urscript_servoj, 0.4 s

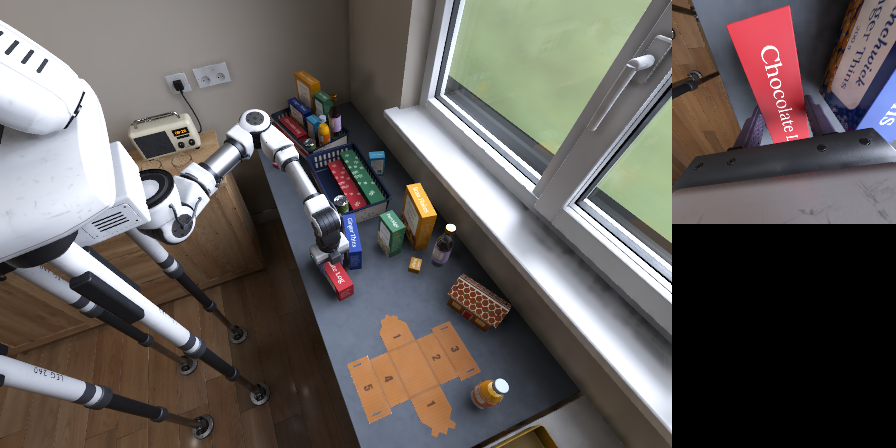R joints -35 97 106 125 93 73 1, 591 -167 62, -1 0 -100, 100 -2 -1, 53. Torso joints 638. Base. Camera 394 -641 921, 27 56 -78, 87 -50 -6
servoj([-0.6091, 1.6895, 1.8447, 2.1786, 1.6232, 1.2756, 0.0259])
rq_move(132)
set_torso([0.638])
set_base([0.000, 0.000, 0.0000])

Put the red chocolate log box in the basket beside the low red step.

servoj([-0.6327, 1.7443, 1.7562, 2.1963, 1.5301, 1.3170, 0.0443])
rq_move(146)
